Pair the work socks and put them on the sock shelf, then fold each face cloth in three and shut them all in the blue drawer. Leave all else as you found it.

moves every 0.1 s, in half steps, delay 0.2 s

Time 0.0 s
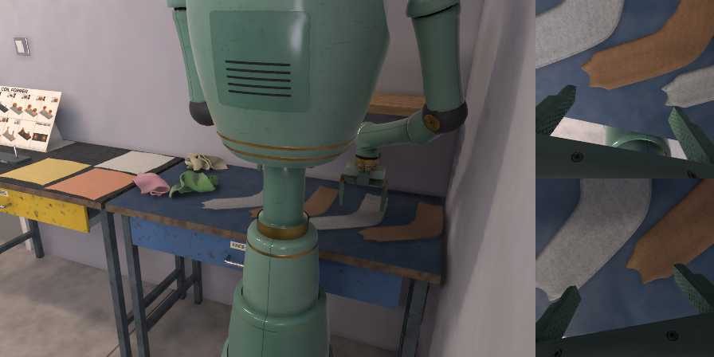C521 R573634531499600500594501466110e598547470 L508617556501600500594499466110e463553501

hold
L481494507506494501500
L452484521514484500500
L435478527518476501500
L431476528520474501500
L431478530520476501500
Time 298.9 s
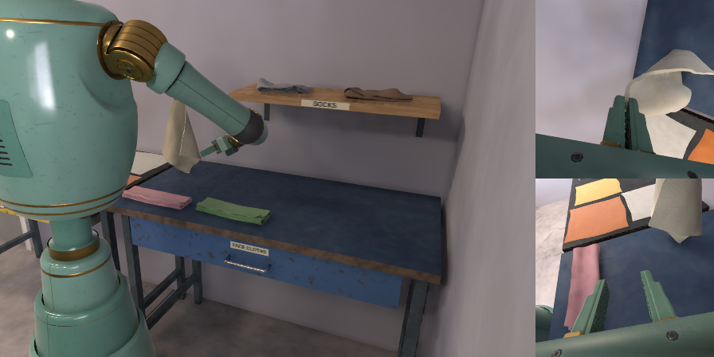C521 R445613594422550537543500590039e487566504 L413574646526579556465562429003e329539593

L500498500498500500500
L498498498
L499498494498500502500
L497500492495500503500
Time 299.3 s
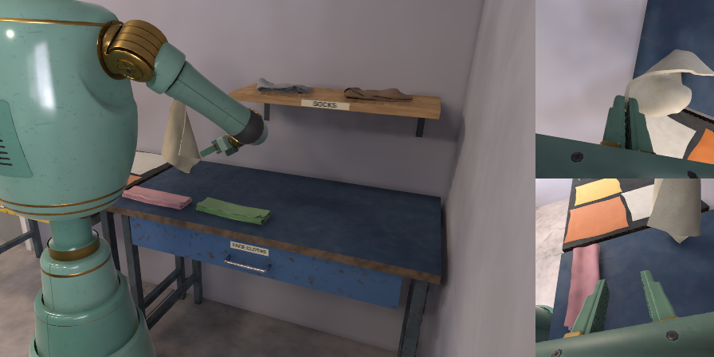C521 R445613594422550537543500590039e487566504 L413574646527579556466562429003e329538593

L496498485492500503500
L495496481489498505500
L494496475485498506500
L494498471481498507500
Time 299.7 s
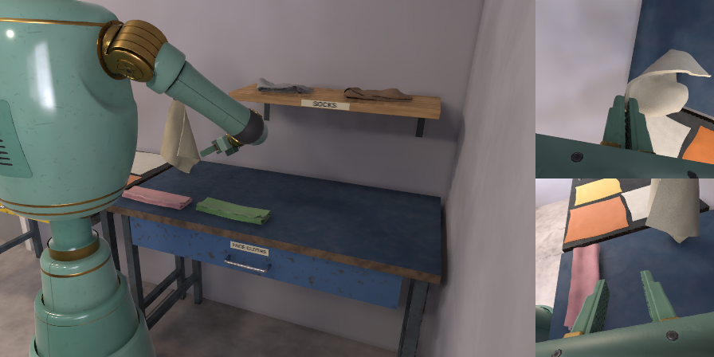C521 R445613594422550537543500590039e487566504 L412574644525581553465558427003e329538593

L493498467478496511500
L489498464478496511500
L489498464478496511500
L489498464476496511500
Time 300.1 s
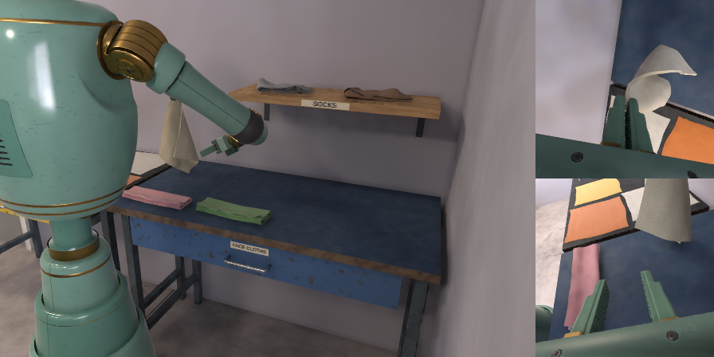C521 R445613594422550537543500590039e487566504 L411574638519589542463546419003e332535594

L491498464478498511500
L490498468480498509500
L492498473483498508500
L495498479487498506500
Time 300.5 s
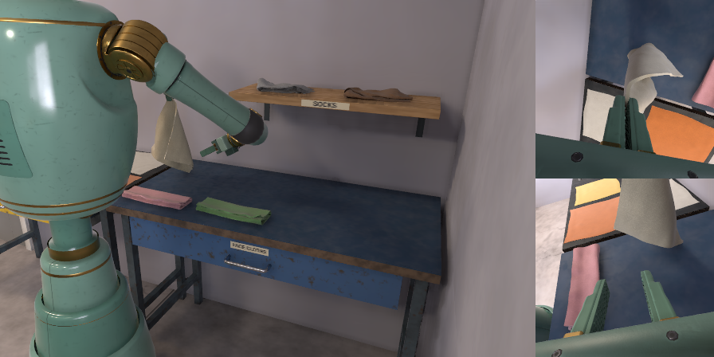C521 R445613594422550537543500590039e487566504 L409574630511596527462529412003e334532594

L496498485491498505500
L497498490493498503500
L497498493
L496498497498500500500
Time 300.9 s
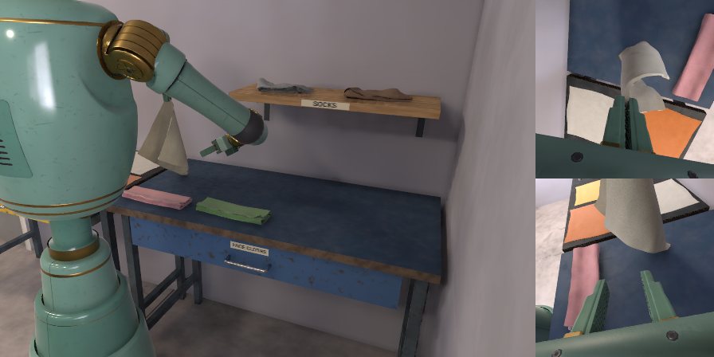C521 R445613594422550537543500590039e487566504 L407574626506598517463518409003e336530594

hold
hold
hold
hold
